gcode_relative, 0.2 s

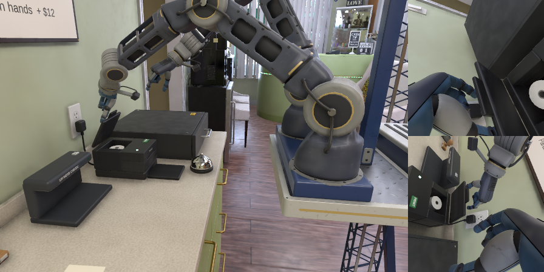R 729 -249 272, 36 -10 -93, 63 76 16, 39, tips 13 4 105, 13 75 106, 5 36 62, -8 34 55. L 863 -83 198, 37 13 -92, -34 94 0, 35, tips 12 -6 104, 13 -72 105, 5 -36 62, -9 -33 55. Camera 397 775 448, 14 -94 -33, -99 -15 0

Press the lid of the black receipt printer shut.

T1 G91 G1 X0.0 Y0.1 Z0.0 A0.0 B0.0 C0.0 S38.7
T2 G91 G1 X-28.0 Y1.1 Z-19.4 A-0.2 B0.9 C0.0 S35.0
